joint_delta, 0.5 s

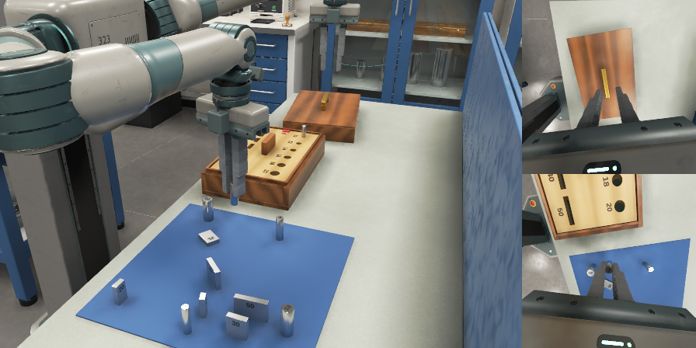R joints 98 46 -92 126 -83 89 8, 484 -197 73, 0 1 -100, 95 -31 0, 15. L joints 112 65 -97 109 -77 99 -39, 531 402 164, 0 0 -100, 99 11 0, 32. Torso joints 635. Base. Camera 788 -891 484, -30 84 -45, 94 34 0

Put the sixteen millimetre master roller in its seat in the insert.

R541332521398552511559485 L499501499501499498500500 T502
